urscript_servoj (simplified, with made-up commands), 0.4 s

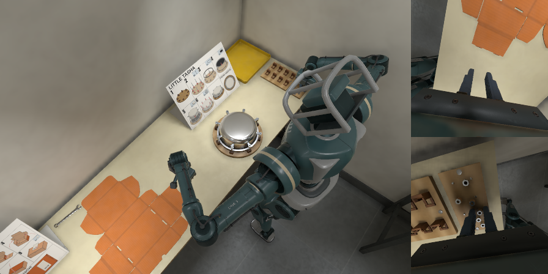R joints 40 80 -66 101 77 -67 103, 364 -447 29, 0 0 -100, -99 -15 0, 18. L joints 78 92 -85 115 87 -84 131, 339 441 165, 0 1 -100, 95 30 0, 26. Torso joints 474. Base. Camera -118 605 1381, 40 -27 -88, -65 -76 -6
right: servoj([0.7061, 1.3968, -1.1586, 1.7583, 1.3450, -1.1648, 1.7937])
right: rq_move(212)
left: servoj([1.3661, 1.6080, -1.4899, 2.0145, 1.5169, -1.4618, 2.2900])
left: rq_move(194)
set_torso([0.474])
set_base([0.000, 0.000, 0.0000])

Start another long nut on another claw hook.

right: servoj([0.7027, 1.3930, -1.1605, 1.7536, 1.3426, -1.1592, 1.7929])
right: rq_move(254)
set_base([0.000, 0.000, 0.0003])
